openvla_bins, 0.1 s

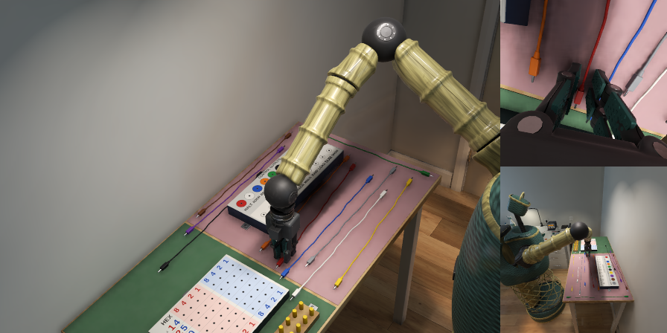R 98 240 1627, 8 76 64, 83 30 -47, 20. Base. Camera 1270, -9 -76 -65

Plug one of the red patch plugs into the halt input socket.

128 129 129 128 128 128 44 128 128 128
